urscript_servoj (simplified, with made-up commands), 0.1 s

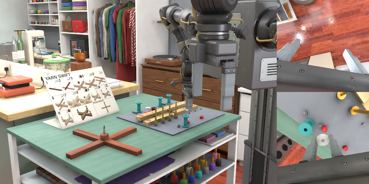R joints 5 100 -114 131 21 -29 -97, 1 -507 96, 0 0 -100, -13 -99 0, 29. L joints -23 132 26 125 -63 29 150, 401 410 421, 0 0 -100, 0 100 0, 110. Torso joints 895. Base. Camera 744 1009 600, -29 -93 -24, -95 30 -1
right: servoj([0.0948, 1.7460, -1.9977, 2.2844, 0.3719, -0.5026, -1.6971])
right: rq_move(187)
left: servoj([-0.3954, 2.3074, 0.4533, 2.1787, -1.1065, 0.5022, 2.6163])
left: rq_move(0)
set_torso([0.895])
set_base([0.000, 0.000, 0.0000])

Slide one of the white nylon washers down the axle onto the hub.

right: servoj([0.1588, 1.7842, -1.7335, 2.3476, -0.0065, -0.5616, -1.5020])
right: rq_move(255)
left: servoj([-0.3954, 2.3078, 0.4538, 2.1784, -1.1063, 0.5032, 2.6166])
set_base([0.000, 0.000, 0.0001])
